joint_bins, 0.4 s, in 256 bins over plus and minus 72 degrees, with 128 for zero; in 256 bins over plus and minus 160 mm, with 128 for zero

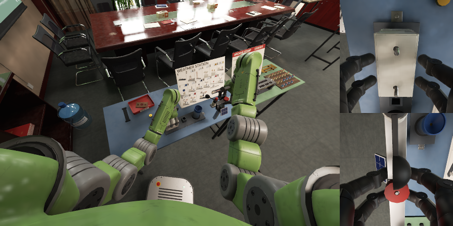R joints 10 20 73 19 121 147 81, 596 -287 273, -1 0 -100, 86 51 -1, 16, tips 18 -15 145, 18 17 145, -18 17 145, -18 -16 145. L joints -20 16 18 78 121 146 -9, 521 40 104, 0 0 -100, 87 50 0, 59, tips 19 37 146, 18 -38 146, -18 -38 146, -18 37 146. Torso joints 753. Base. Camera 106 6 808, 56 6 -83, 10 -99 0

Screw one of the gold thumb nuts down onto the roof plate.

128 128 128 128 128 128 128 4 128 128 128 128 128 128 128 128 128 128 128 128 128 128 130 128 126 131 126 133 128 130 128 128 127 128 128 127 128 128 130 129 128 128 128 128
